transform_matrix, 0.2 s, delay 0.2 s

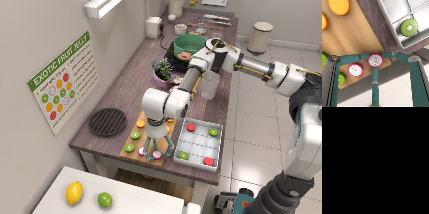R 541 159 25, 0 0 -100, -62 79 0, 34, tips 0 -23 199, 21 12 199, -20 12 199. Base. Camera 303 640 808, 30 -66 -69, -91 -41 0
matrix: -0.787 -0.617 0.000 0.541 -0.617 0.787 -0.001 0.159 0.001 0.000 -1.000 0.025; gripper: 0.034; thumb: 0.000 -0.023 0.199; index: 0.021 0.012 0.199; middle: -0.020 0.012 0.199
base: 0.000 0.000 0.000

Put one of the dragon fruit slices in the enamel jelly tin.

matrix: -0.787 -0.617 0.000 0.538 -0.617 0.787 0.000 0.156 0.000 0.000 -1.000 0.040; gripper: 0.019; thumb: 0.000 -0.018 0.198; index: 0.015 0.008 0.197; middle: -0.015 0.009 0.198
